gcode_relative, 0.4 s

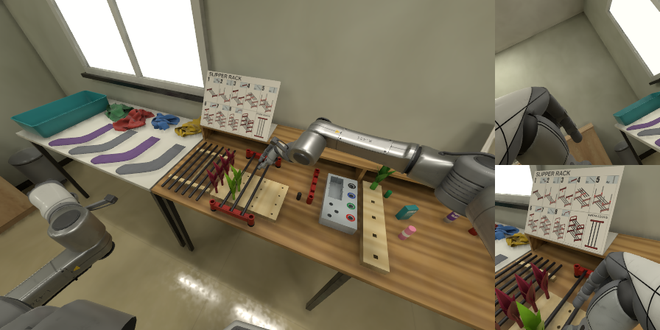R 665 87 223, -8 58 -81, 100 7 -5, 14, tips 15 29 135, 16 72 136, 7 47 80, -11 44 71. L 353 638 261, 34 64 -68, -15 -68 -72, 14, tips 15 -29 134, 17 -72 135, 7 -47 80, -11 -44 71. Base. Camera 135 20 713, 71 16 -69, 22 -98 0

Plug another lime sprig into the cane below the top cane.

T1 G91 G1 X3.3 Y39.1 Z-79.6 A-4.2 B-1.9 C-0.4 S13.8
T2 G91 G1 X0.0 Y0.0 Z0.0 A0.0 B0.0 C0.0 S14.1
